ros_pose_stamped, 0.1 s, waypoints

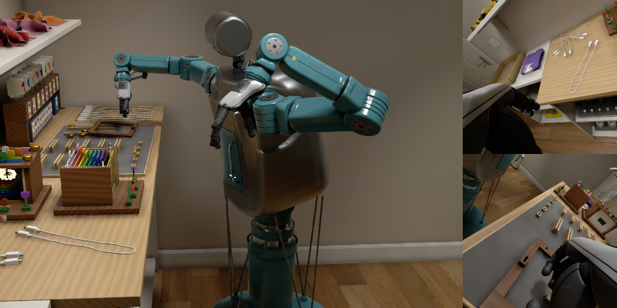R 393 -573 57, 0 0 -100, 27 96 0, 24, tips 16 20 106, 16 75 108, 6 44 75. L 297 470 246, 0 0 -100, -91 -42 0, 96, tips 15 12 123, 21 -106 124, 4 -106 125. Base. Camera 737 1797 638, -30 -91 -30, -95 31 1
right_pose: {position: {x: 0.3928, y: -0.5729, z: 0.0572}, orientation: {x: -0.134, y: -0.991, z: 0.001, w: 0.001}}
right_gripper: {position: 0.0243}
right_thumb: {thumb_x: 0.0160, thumb_y: 0.0198, thumb_z: 0.1063}
right_index: {index_x: 0.0164, index_y: 0.0747, index_z: 0.1077}
right_middle: {middle_x: 0.0060, middle_y: 0.0435, middle_z: 0.0748}
left_pose: {position: {x: 0.2967, y: 0.4698, z: 0.2456}, orientation: {x: 0.843, y: -0.537, z: 0.000, w: 0.001}}
left_gripper: {position: 0.0960}
left_thumb: {thumb_x: 0.0152, thumb_y: 0.0120, thumb_z: 0.1231}
left_index: {index_x: 0.0212, index_y: -0.1057, index_z: 0.1242}
left_middle: {middle_x: 0.0041, middle_y: -0.1062, middle_z: 0.1253}
base: {forward: 0.0000, left: 0.0000, turn_left: 0.000}

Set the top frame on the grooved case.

right_pose: {position: {x: 0.3970, y: -0.5980, z: 0.0487}, orientation: {x: -0.130, y: -0.991, z: 0.001, w: 0.001}}
right_gripper: {position: 0.0247}
right_thumb: {thumb_x: 0.0161, thumb_y: 0.0198, thumb_z: 0.1061}
right_index: {index_x: 0.0162, index_y: 0.0736, index_z: 0.1075}
right_middle: {middle_x: 0.0060, middle_y: 0.0443, middle_z: 0.0743}
left_pose: {position: {x: 0.2958, y: 0.4694, z: 0.2449}, orientation: {x: 0.840, y: -0.542, z: -0.001, w: 0.000}}
base: {forward: 0.0003, left: -0.0007, turn_left: 0.000}
